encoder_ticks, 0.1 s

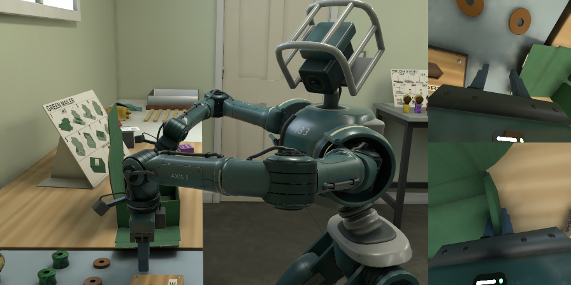R joints 101 44 -104 109 70 -71 69, 528 -172 23, 46 0 -89, 1 -100 1, 9. L joints 104 49 -107 89 105 -80 38, 509 252 22, 0 -12 -99, 0 -99 12, 46. Torso joints 271. Base. Camera 462 1113 481, -11 -97 -23, -99 11 2
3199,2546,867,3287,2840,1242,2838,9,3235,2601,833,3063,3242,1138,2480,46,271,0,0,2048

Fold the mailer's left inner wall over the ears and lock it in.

3188,2543,860,3289,2820,1255,2853,0,3237,2589,826,3064,3228,1132,2499,66,270,0,0,2048
